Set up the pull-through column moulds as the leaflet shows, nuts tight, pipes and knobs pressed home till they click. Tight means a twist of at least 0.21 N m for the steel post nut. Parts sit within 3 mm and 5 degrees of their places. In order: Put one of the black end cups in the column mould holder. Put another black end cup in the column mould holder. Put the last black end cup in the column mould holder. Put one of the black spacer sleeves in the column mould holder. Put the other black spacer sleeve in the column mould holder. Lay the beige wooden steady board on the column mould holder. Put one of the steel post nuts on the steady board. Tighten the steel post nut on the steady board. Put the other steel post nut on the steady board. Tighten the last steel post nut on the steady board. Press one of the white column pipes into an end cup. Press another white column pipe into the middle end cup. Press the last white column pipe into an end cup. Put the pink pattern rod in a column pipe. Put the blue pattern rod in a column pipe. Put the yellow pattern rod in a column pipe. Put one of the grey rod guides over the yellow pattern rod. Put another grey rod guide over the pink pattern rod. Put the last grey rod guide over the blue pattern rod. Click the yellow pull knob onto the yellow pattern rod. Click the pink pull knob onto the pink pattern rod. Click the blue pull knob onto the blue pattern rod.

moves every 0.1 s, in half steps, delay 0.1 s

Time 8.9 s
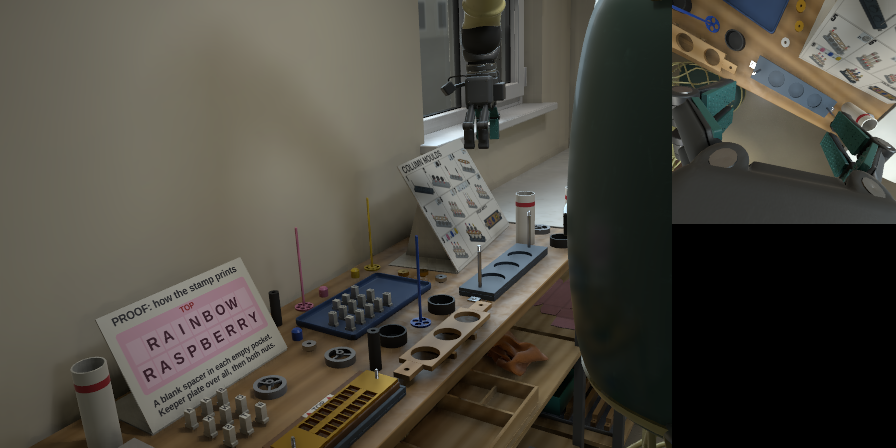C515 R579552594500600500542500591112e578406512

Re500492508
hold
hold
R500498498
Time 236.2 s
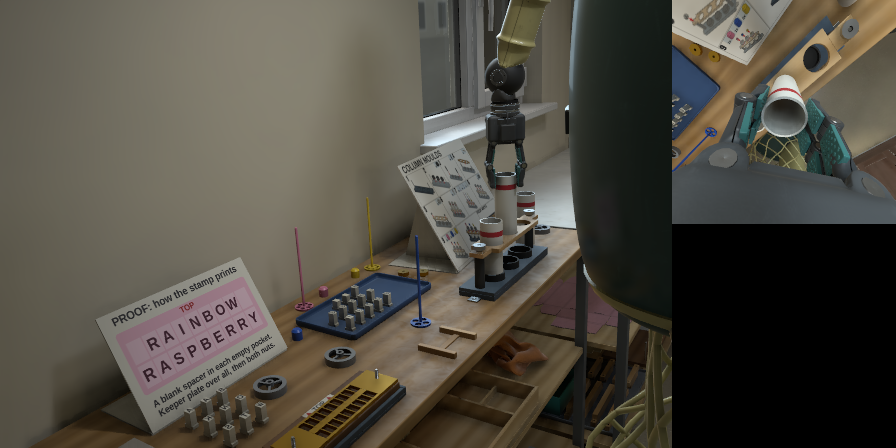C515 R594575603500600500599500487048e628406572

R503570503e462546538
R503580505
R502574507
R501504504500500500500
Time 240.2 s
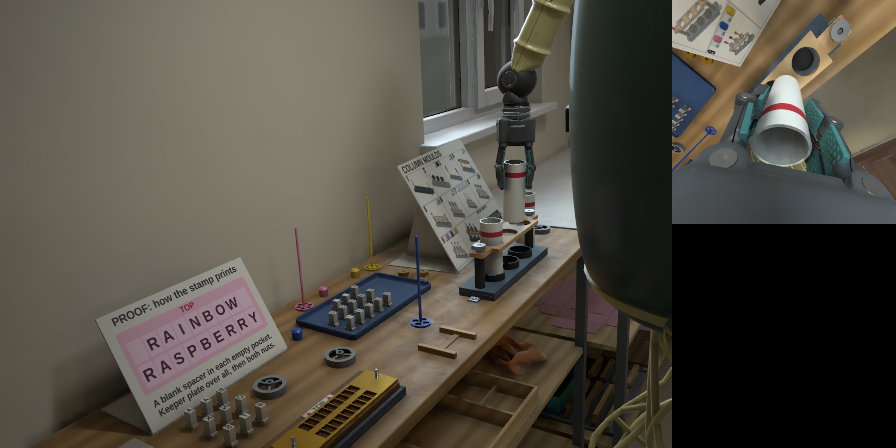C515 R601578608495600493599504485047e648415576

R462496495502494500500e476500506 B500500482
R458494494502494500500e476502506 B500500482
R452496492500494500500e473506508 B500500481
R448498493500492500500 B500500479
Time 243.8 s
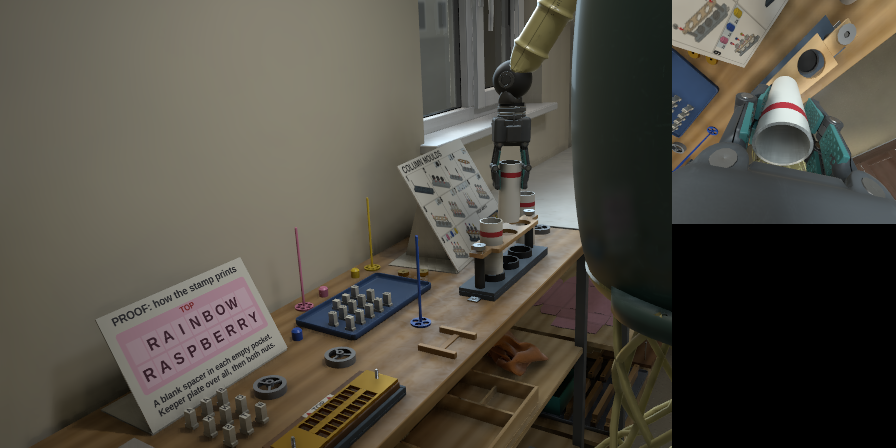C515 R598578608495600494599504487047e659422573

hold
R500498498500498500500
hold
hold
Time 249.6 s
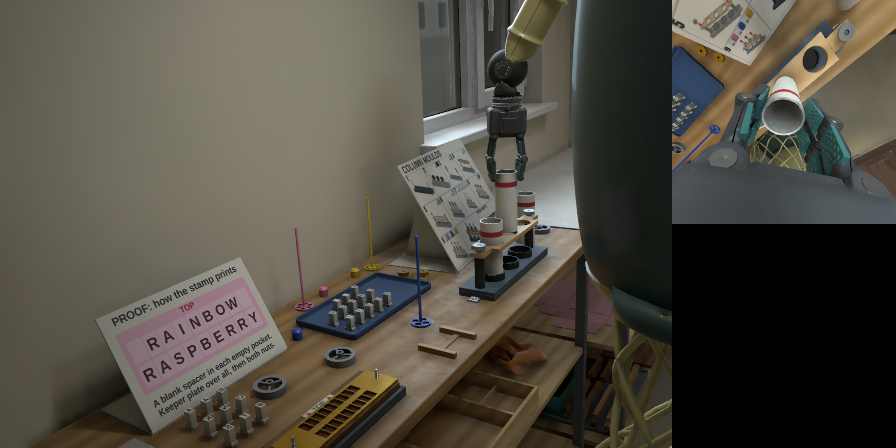C515 R595572604497600500599503488047e651413567

R499500498
hold
hold
hold
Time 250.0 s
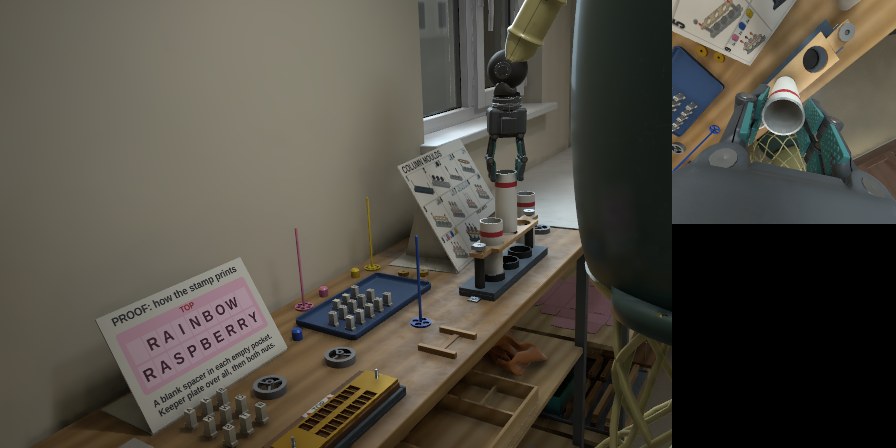C515 R595572603498600500599502488047e651413567

hold
R499500498
R499502498
R499508498
R498514500
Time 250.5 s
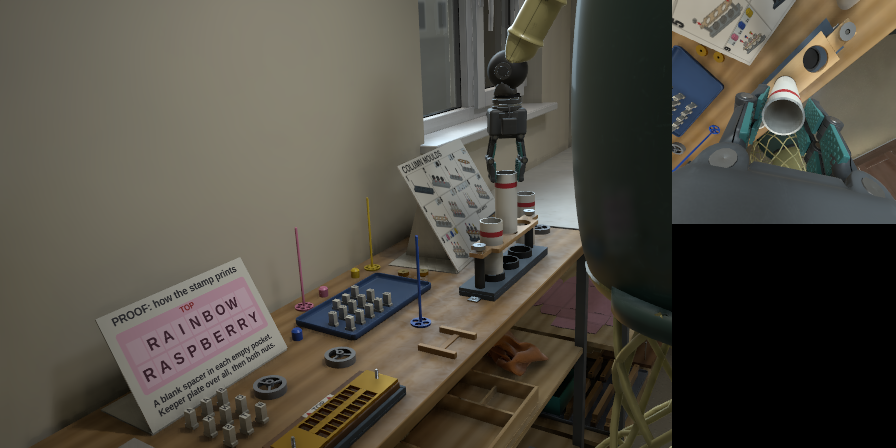C515 R595573603498600500599502488047e650413567

hold
hold
R500498498
hold
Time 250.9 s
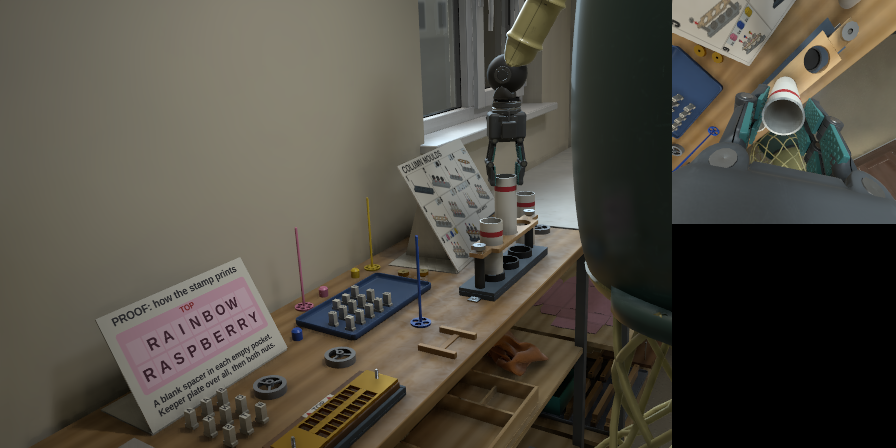C515 R595574603498600500599502488047e650414568

R500502498
R500518500
R500536500e480520515
R498546500e473528518
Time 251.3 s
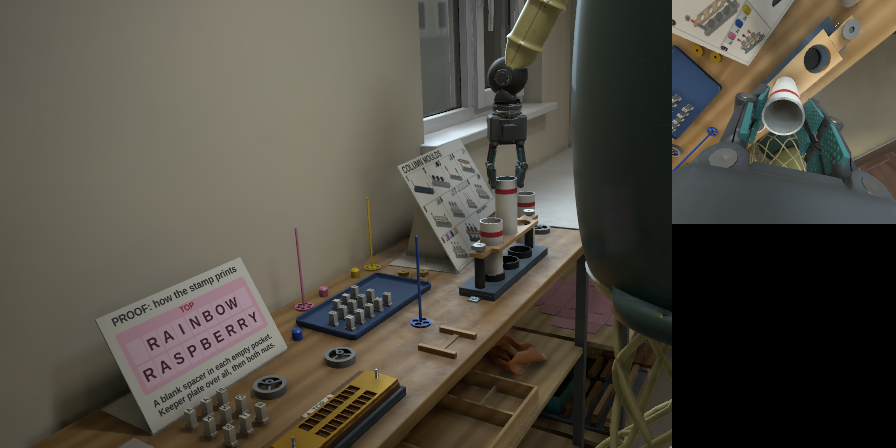C515 R595577603498600499599502488047e649415569

R498550500e470530519
R500548500e473530518
R500540500e477526517
R500530500e483520512
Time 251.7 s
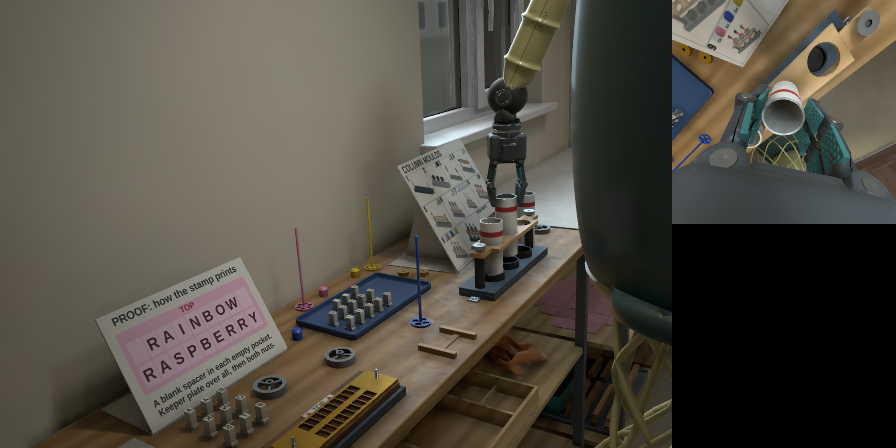C515 R595587603498600499599502488047e643422573

R500522498e486512507
R499526498e485518509
R498532500e483524512
R500532500e483524512
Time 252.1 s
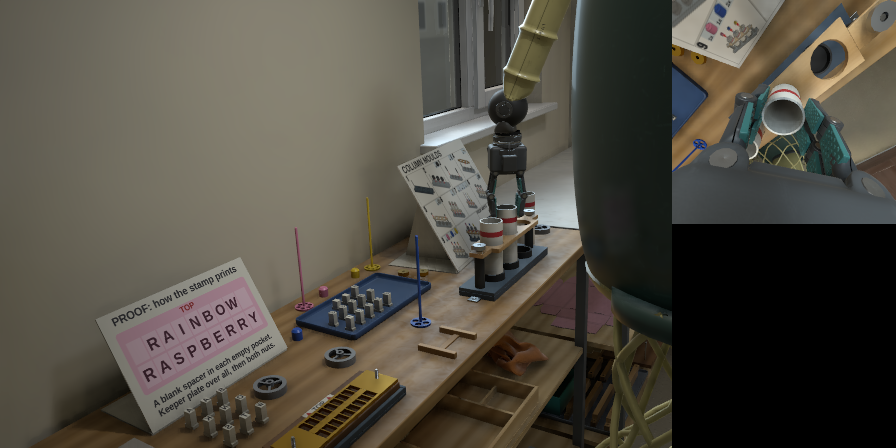C515 R595594603498600500599502488047e639426576

R500528500e485520509
R500524498e488516507
R500520500e490512506
Re493510504
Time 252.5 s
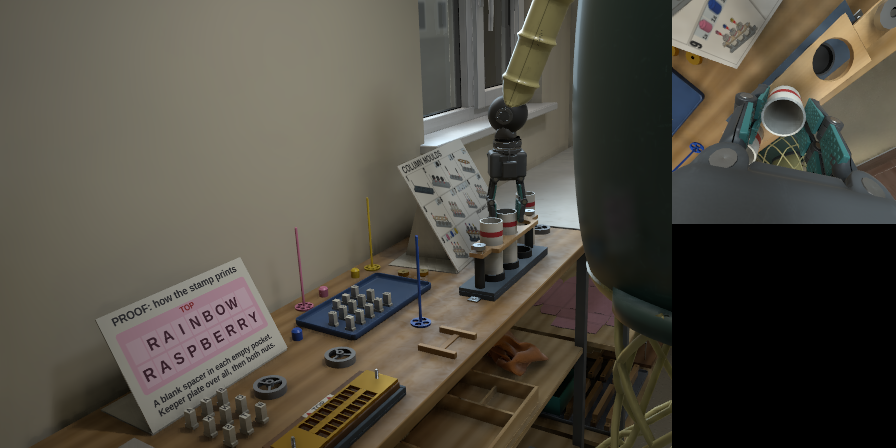C515 R595596603498600500599502488047e637429577

hold
R500514500
R500502500
R500490500
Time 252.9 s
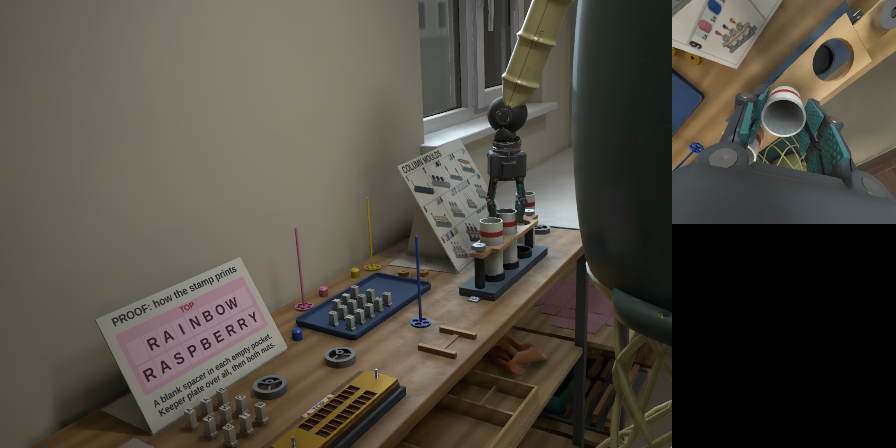C515 R595597603498600500599502488047e637429577

R500488500
hold
hold
hold
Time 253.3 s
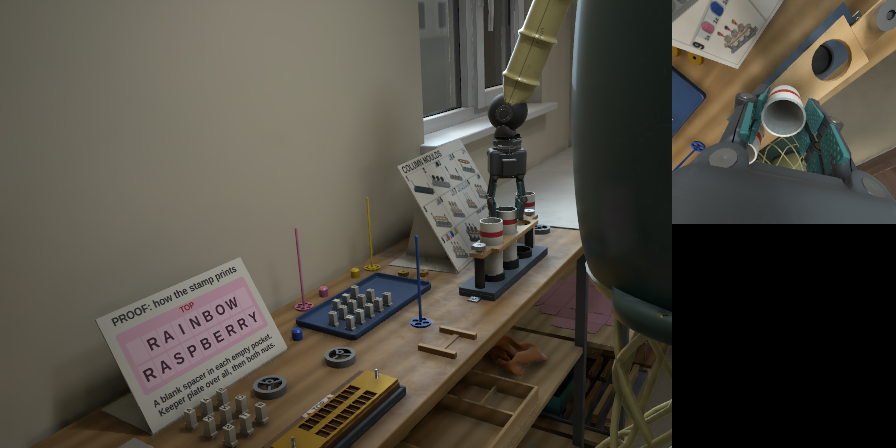C515 R595595603498600500599502488047e639428576

hold
R500498500
hold
hold
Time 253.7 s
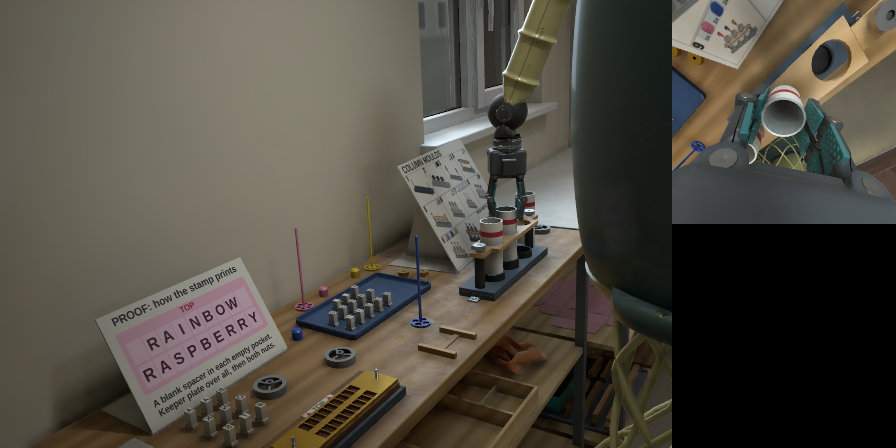C515 R595595604498600500599502488047e639428576

hold
R500502498
R500506498e491504502
R499506498e491504502
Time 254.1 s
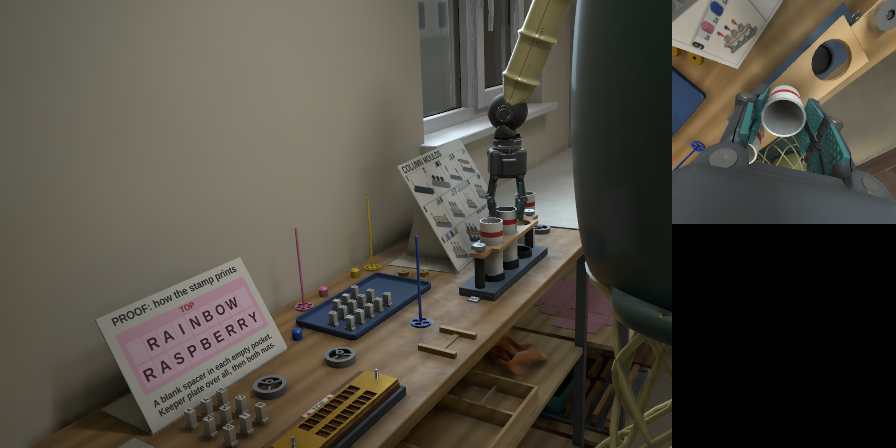C515 R595595603498600500599502488047e639428576

R498504500500500500512e496504501
Re498502500
hold
hold
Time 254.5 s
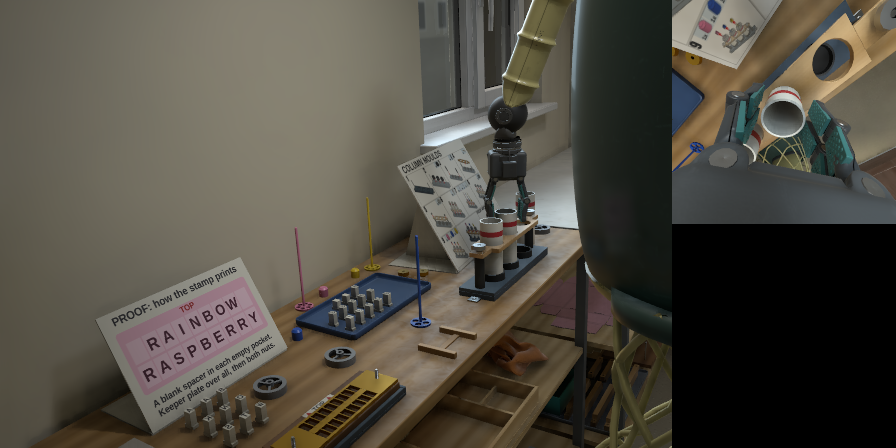C515 R595596603498600500599502488059e638429577

R499496498
R498476500
R503454505500498500500
R517450529500496500500e555480493
R531462557500496500503e569500503
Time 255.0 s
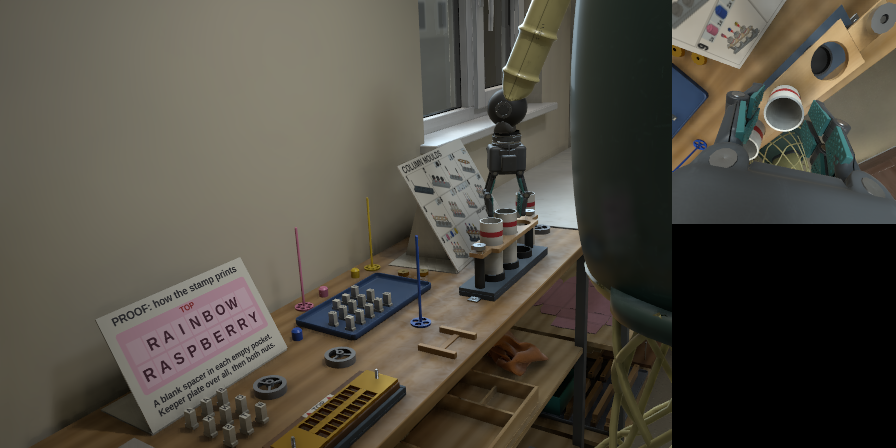C515 R595591604498600500599502488059e641425575

R541482583500494498500e577524513
R548500595499492498503e575544521
R549508599499490498500e566550523
R548508597500492498500e555550520
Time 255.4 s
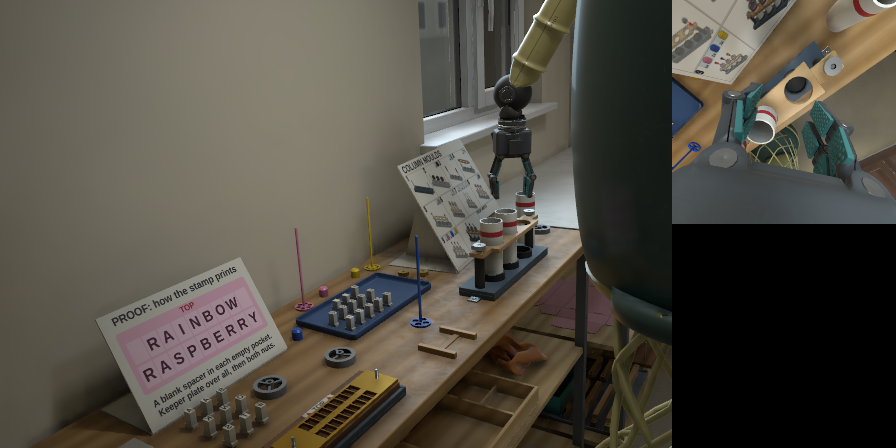C515 R603587620498600499600502493065e657429577

R548508595502492499500e547552518
R546508594502492499503e541552517
R547510592502492499500e531552518
R542510587500492498500e523550516
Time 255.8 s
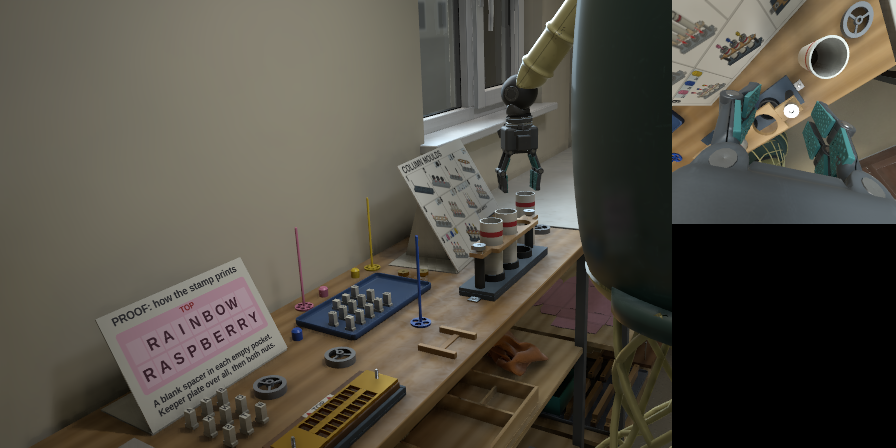C515 R613589641499600499600501499068e668441582

R533506566500494498500e514540512
R520504542502496500500e507524506
R508500518e503510503
hold
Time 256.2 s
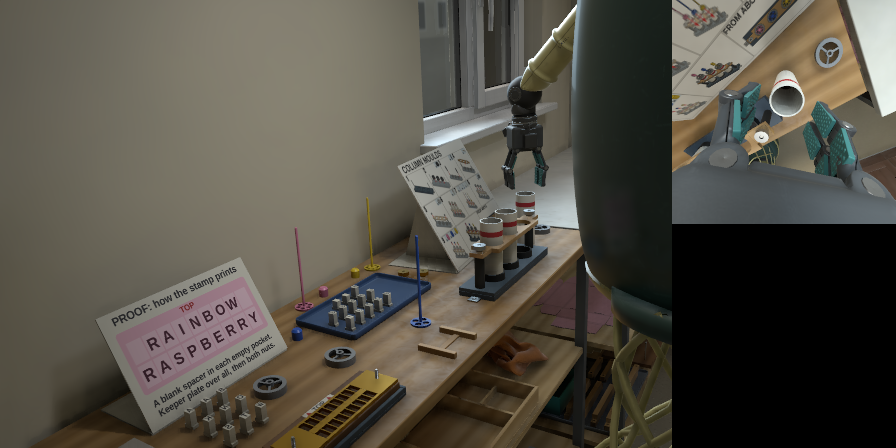C515 R621591655500600498600500504068e672450585

hold
hold
hold
R498520500500500498500
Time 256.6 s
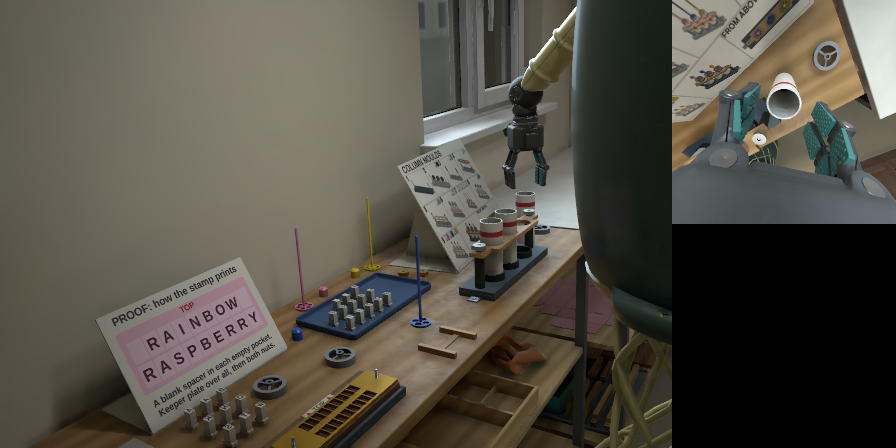C515 R621591657499600499600501504068e672451585

R499544498502500499493
R499554498
R500546498
R500528498e490516506
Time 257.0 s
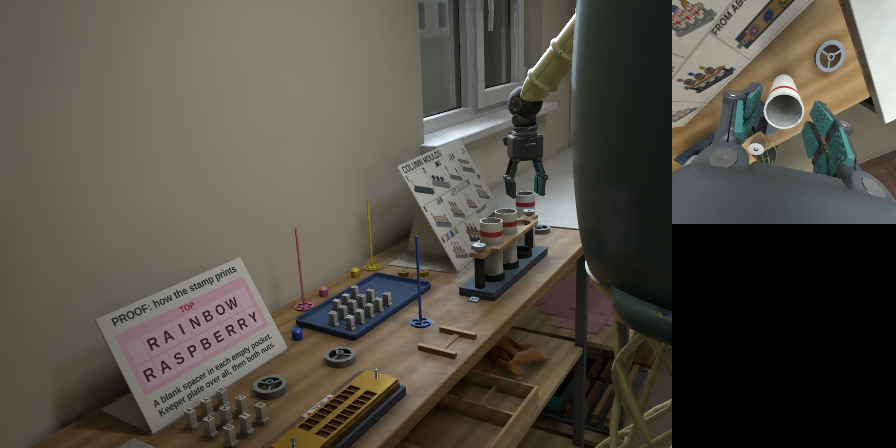C515 R621598657500600500600500504061e670455586

hold
hold
R499496498500500500476
hold
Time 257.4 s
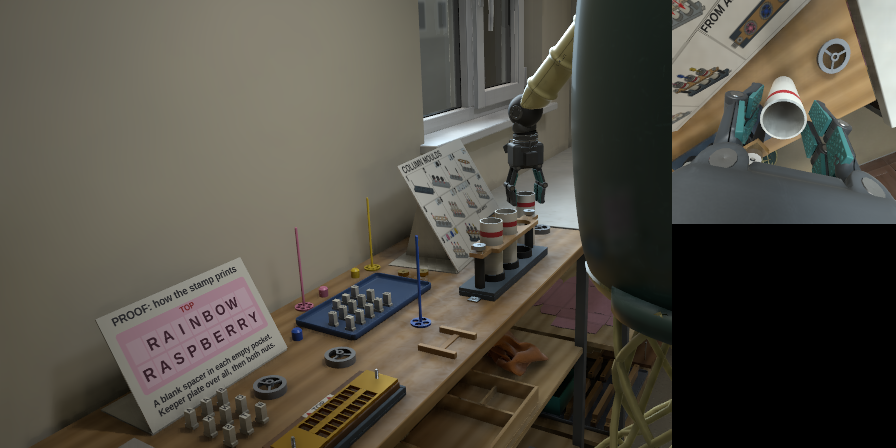C515 R621602656500600500600500504061e669457587

hold
hold
hold
hold
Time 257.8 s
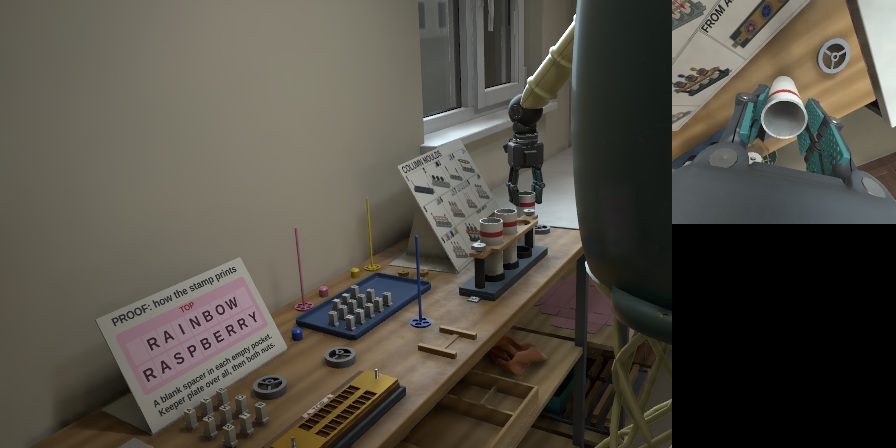C515 R621602656500600500600500504047e669457587

R495472497
R489444495
R470418486e498444483
R454408476e485432480
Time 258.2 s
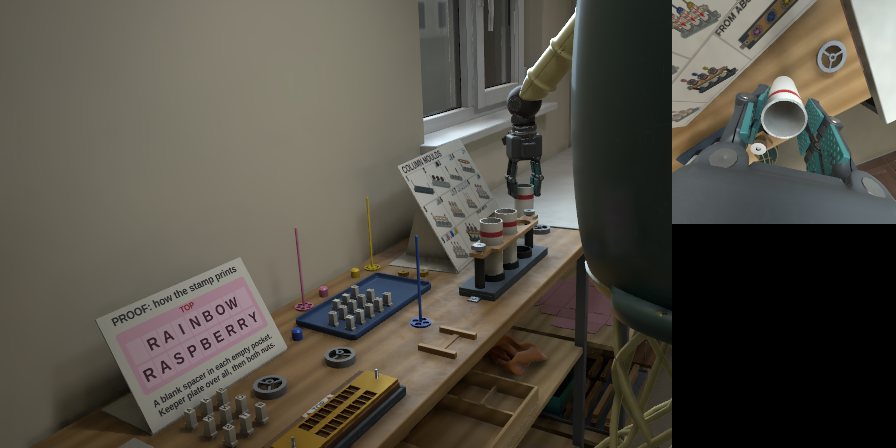C515 R620595656500600500600500504047e670454586

R446402470
R447408466
R448430452e482440475
R451456434
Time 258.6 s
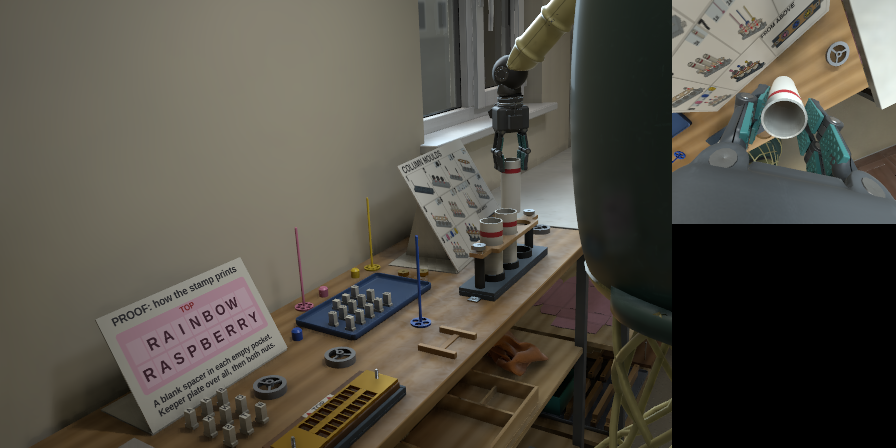C515 R610577651500600500600500504047e668439581

R466480415
R485492405e494450476
R504500410
R516502430
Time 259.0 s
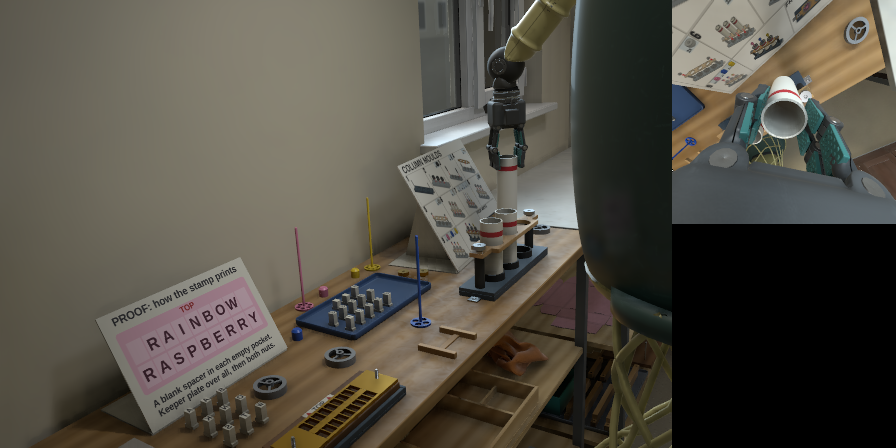C515 R603571634500600500600500504047e665427575

R519506451
R515506467
R510504478e498490493
R506502485e495492495
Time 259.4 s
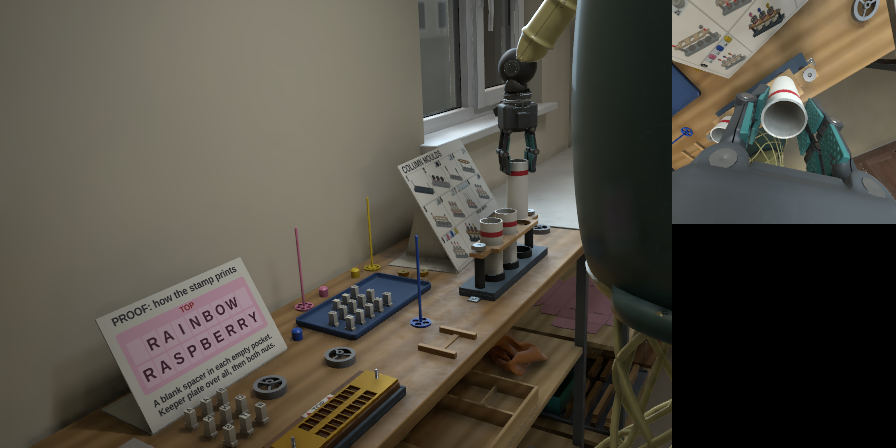C515 R607572621500600500600500504047e667423572

Re499496498
hold
hold
hold
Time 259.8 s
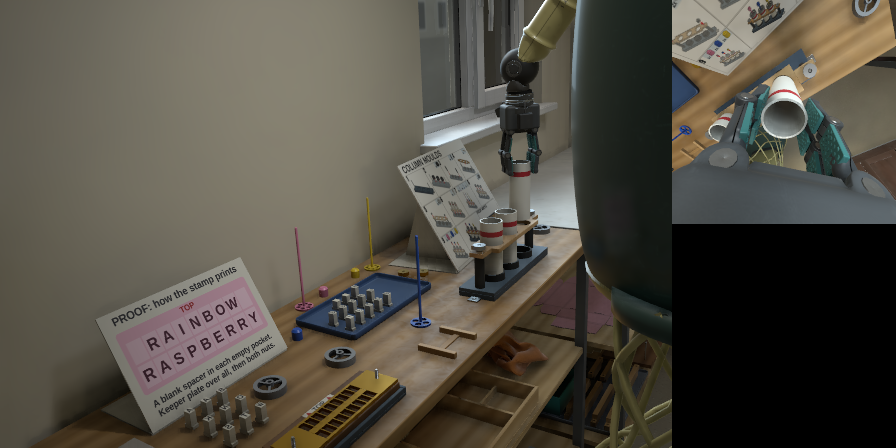C515 R607572620500600500600500504047e667421572

hold
hold
hold
R499506496
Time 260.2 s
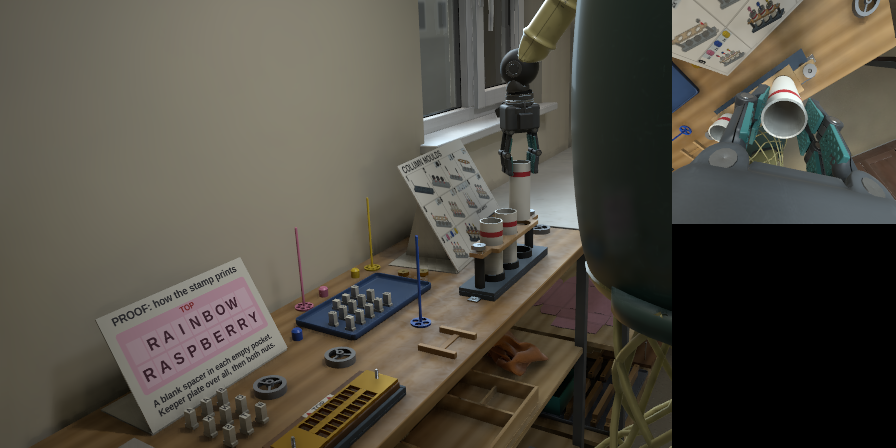C515 R607573620500600500600500504047e667422572

R499514496
R499516498
R499514498
R499510498
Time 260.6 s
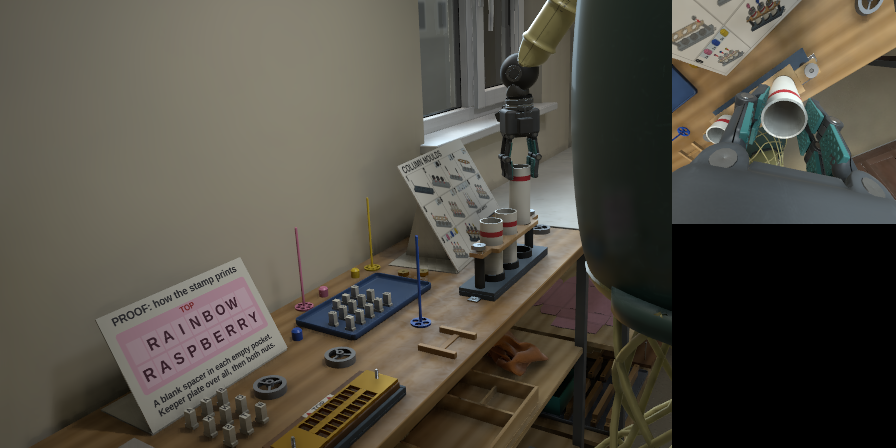C515 R607575620500600500600500504047e666423573

hold
hold
hold
R500516498
R500536498
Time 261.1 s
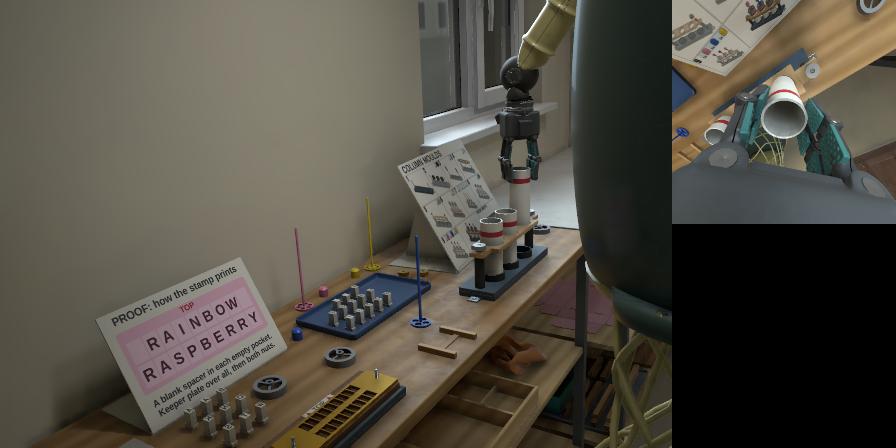C515 R607577620500600500600500504047e665424573

R498548500e475526518
R498550501
R498548500
R500540498
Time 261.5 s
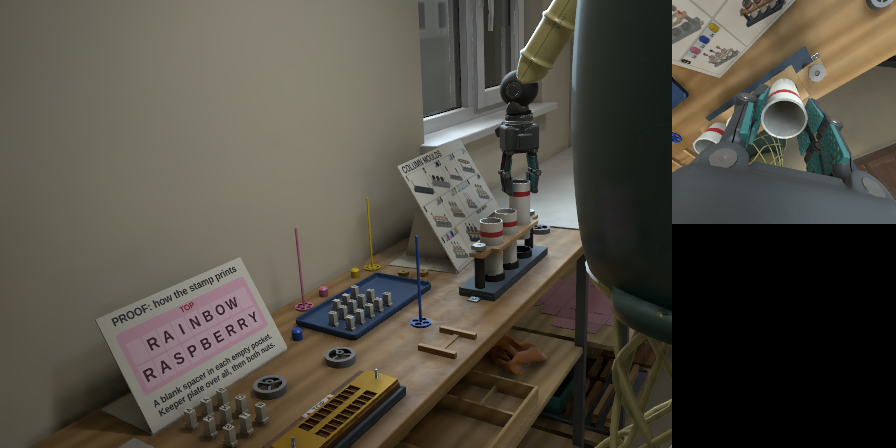C515 R607586620500600499600500504047e661429577

R500528498
R500522498
R499524498e482514508
R499532498
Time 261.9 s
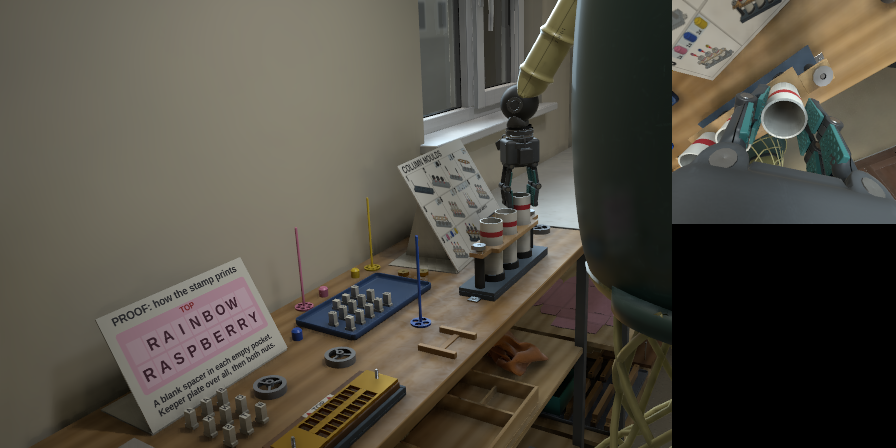C515 R607593620500600500600500504047e659434580

R498532500
R500526500
R500524498
hold
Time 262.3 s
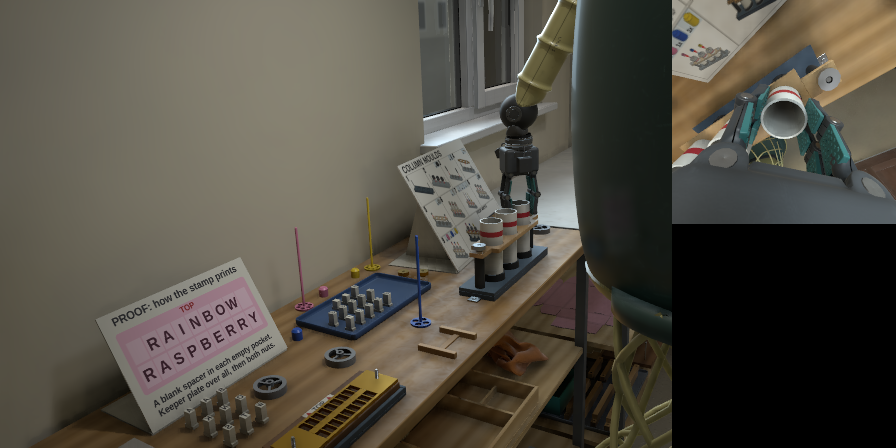C515 R607598620500600500600500504047e656437581

hold
hold
R503500497
R500490498
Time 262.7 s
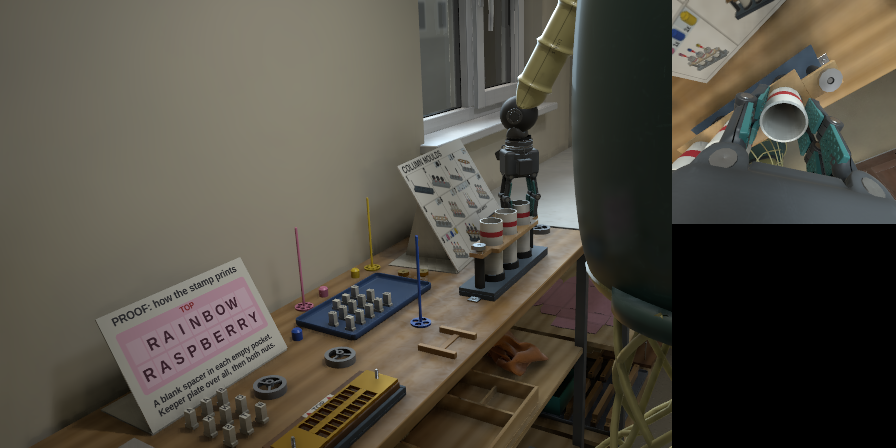C515 R607599620500600500600500504047e656438582

R500488500
hold
hold
hold
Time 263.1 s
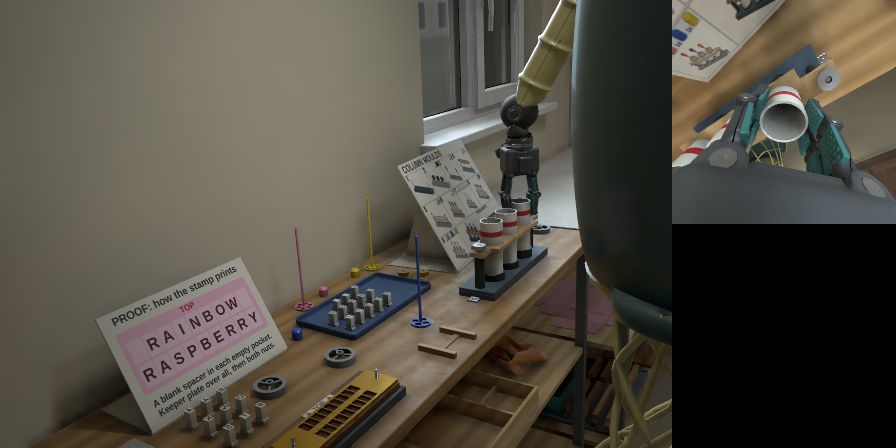C515 R607598620500600500600500504047e657437581

hold
R500500500
R498504500
R499504498
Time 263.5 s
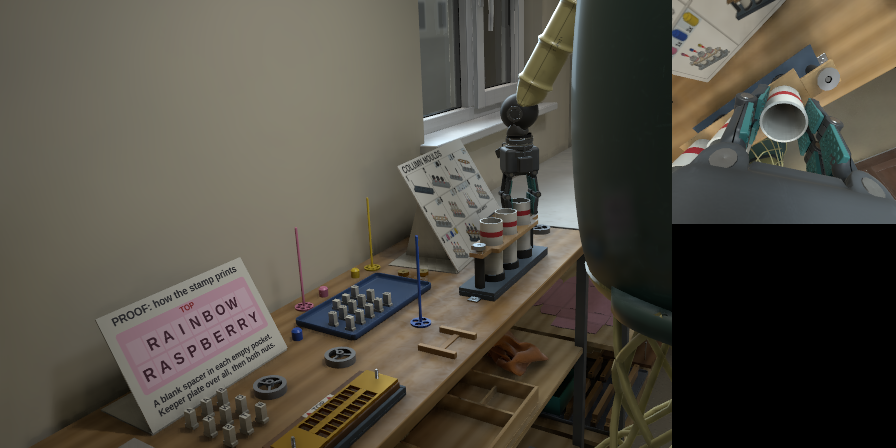C515 R607598620500600500600500504047e657437581

R499504498500500500512e490498499
Re490498499
hold
hold
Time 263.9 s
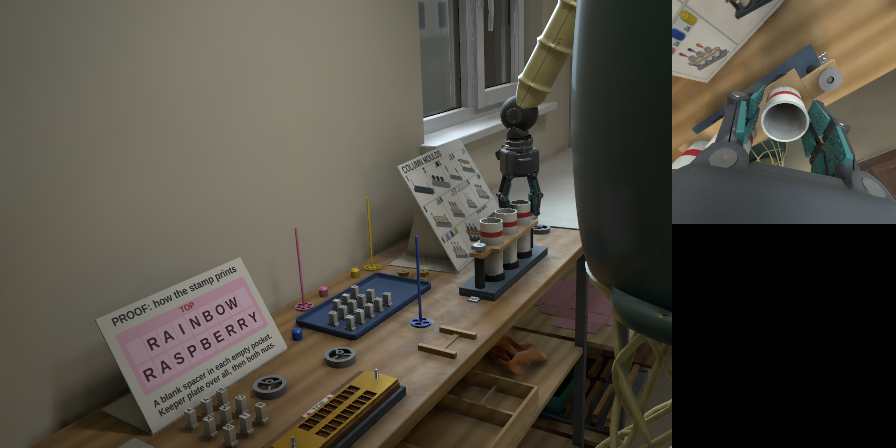C515 R607599620500600500600500504059e656437581

R500494500
R500472500
R497450497
R478442490500502500500
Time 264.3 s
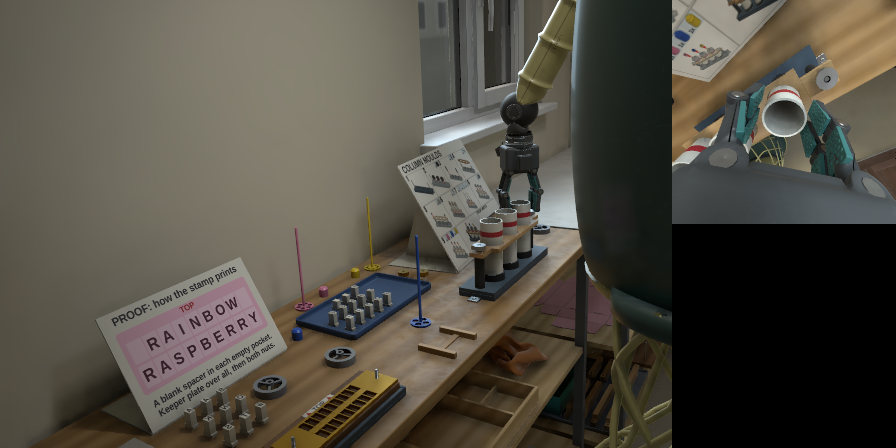C515 R607595620500600500600500504059e657436581

R454448484500506500500e473462483
R425466477500508498500
R403482469500510498496
R395490465500512500500e413490492
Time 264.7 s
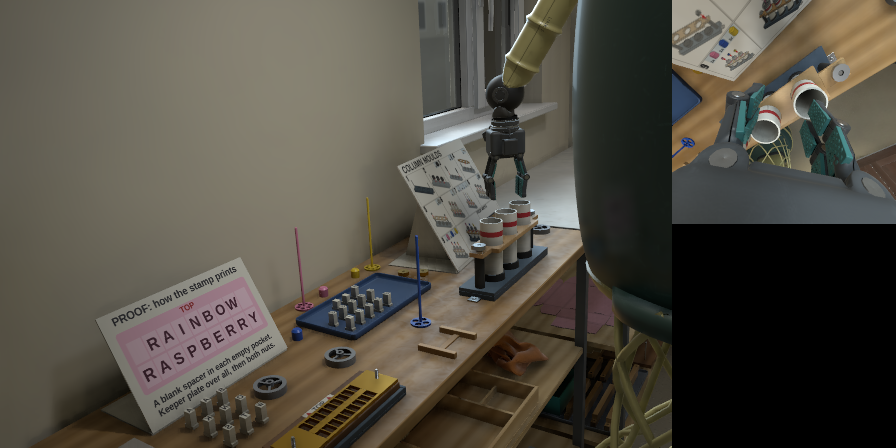C515 R595586616501600500600499500059e652428577

R397492466500512502495e412492490
R395490465500512502500e415494487
R395492465500512500500e417496485
R395492465500510500500e418498483
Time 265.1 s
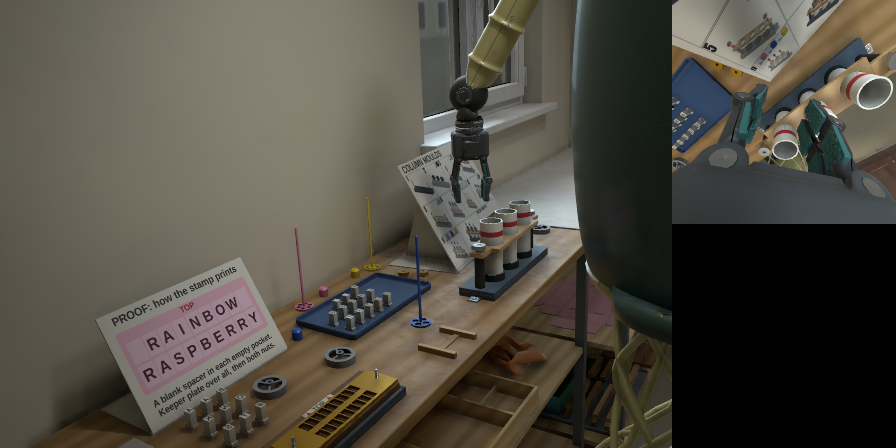C515 R573584609500600500600500490051e633426575

R395490465500512502494e420500482
R397490466500512502500e423502478
R397492466500512500497e423506478
R395492465500512500500e425508477
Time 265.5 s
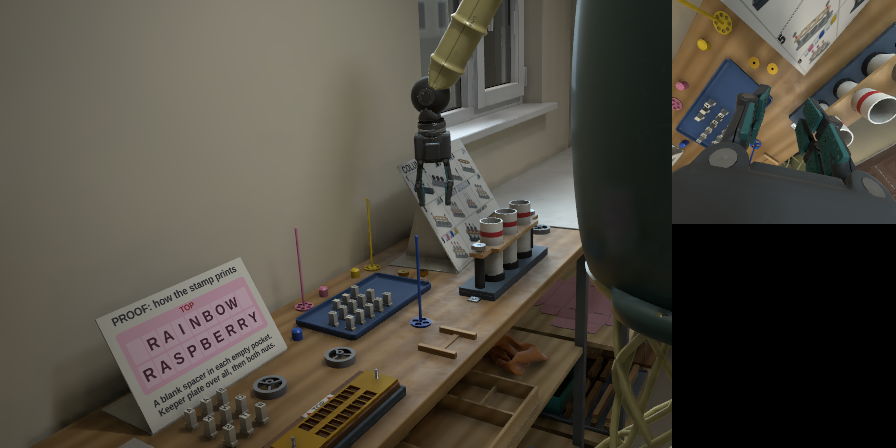C515 R553583602500600500599500483045e615426571

R395492465500510502500e431510478
R397492466500510502497e447520489
R397490468500512502494e449522489
R397490468500512502500
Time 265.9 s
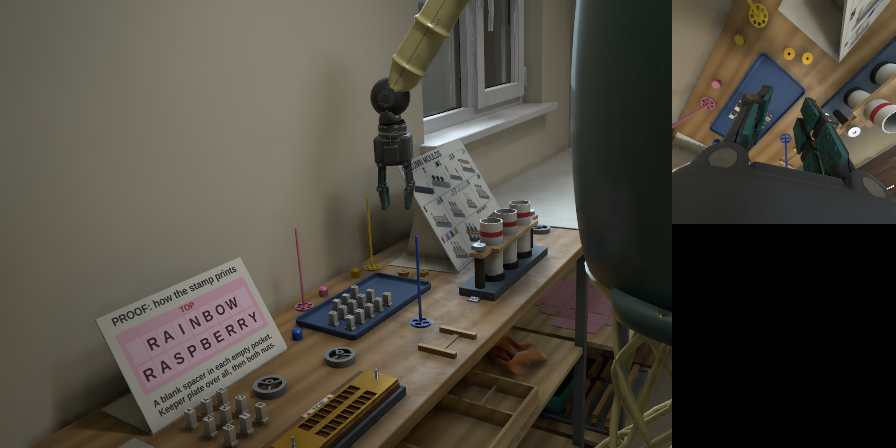C515 R528581594501600499596499473037e600429566

R395492465502512500500
R395492465502512500500e443526481
R396492463500512502500e458538496
R401492469500512502500e453538490
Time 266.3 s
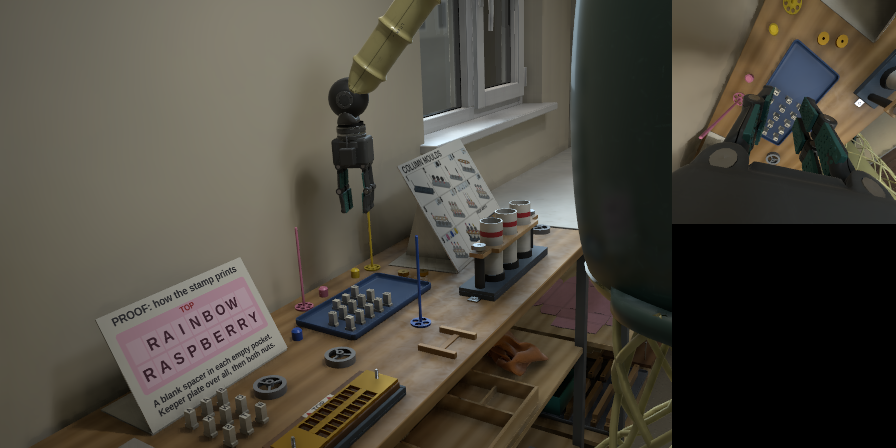C515 R505579587501600500594499465036e587434562

R401492469500512502497e440532477
R399492466501510502500e439530472
R406494466502510500500e453540484
R428494476500508500500e467536492
